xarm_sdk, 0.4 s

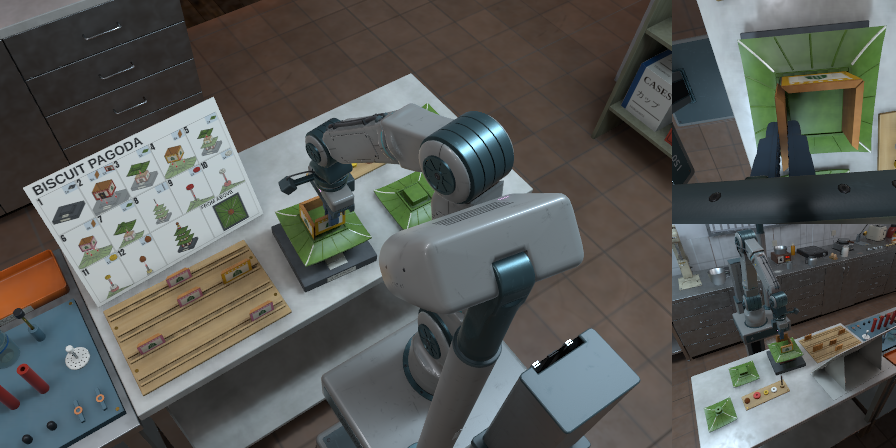R 411 41 149, 0 0 -100, 100 -9 0, 7. Base. Camera -240 425 1195, 49 -30 -82, -53 -85 -1
arm.set_servo_cartesian([411.2, 40.7, 148.7, -179.7, 0.0, 85.1])
arm.set_gripper_position(52)
base.move(0.0, 0.0, 0.0)

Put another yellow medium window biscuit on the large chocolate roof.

arm.set_servo_cartesian([413.4, 40.8, 133.2, -179.9, 0.0, 85.1])
arm.set_gripper_position(60)
base.move(0.0, -0.1, 0.0)
